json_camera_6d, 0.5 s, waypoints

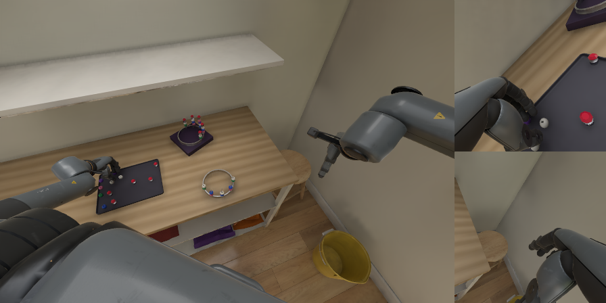R 306 26 527, 0 62 78, 61 -62 50, 96, tips 17 -13 122, 29 106 123, 6 107 125, -18 107 121. L -502 101 780, 0 64 77, 14 76 -63, 23, tips 17 -27 124, 25 -66 125, 6 -67 124, -13 -40 67. Camera 1501, 0 -63 -78
{"right": {"position": [0.306, 0.026, 0.527], "rotation": [-0.793, -0.477, 0.379, 0.609, -0.618, 0.497], "gripper": 0.096, "thumb": [0.017, -0.013, 0.122], "index": [0.029, 0.106, 0.123], "middle": [0.006, 0.107, 0.125], "ring": [-0.018, 0.107, 0.121]}, "left": {"position": [-0.502, 0.101, 0.780], "rotation": [0.990, -0.106, 0.089, 0.139, 0.765, -0.629], "gripper": 0.023, "thumb": [0.017, -0.027, 0.124], "index": [0.025, -0.066, 0.125], "middle": [0.006, -0.067, 0.124], "ring": [-0.013, -0.040, 0.067]}}

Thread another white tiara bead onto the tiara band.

{"right": {"position": [0.306, 0.026, 0.527], "rotation": [-0.793, -0.477, 0.379, 0.609, -0.618, 0.497], "gripper": 0.096, "thumb": [0.017, -0.013, 0.122], "index": [0.029, 0.106, 0.124], "middle": [0.006, 0.107, 0.125], "ring": [-0.018, 0.107, 0.121]}, "left": {"position": [-0.501, 0.096, 0.782], "rotation": [0.990, -0.102, 0.095, 0.138, 0.770, -0.623], "gripper": 0.023, "thumb": [0.017, -0.027, 0.124], "index": [0.026, -0.067, 0.125], "middle": [0.006, -0.067, 0.124], "ring": [-0.013, -0.040, 0.067]}}
